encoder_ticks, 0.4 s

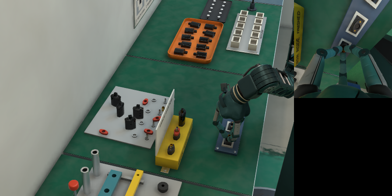R joints -110 -14 138 -37 -102 -130, 66 226 41, 0 0 -100, -71 -70 0, 7, tips 0 -11 152, 11 6 152, -10 6 153. Torso joints 659. Base. Camera -737 895 979, 71 -34 -62, -43 -90 0
795,1889,3621,1630,886,573,7,0,-11,152,11,6,152,-10,6,153,659,0,0,2048

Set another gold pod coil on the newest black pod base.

795,1890,3620,1629,886,572,8,0,-12,152,12,7,152,-12,6,152,659,0,0,2048
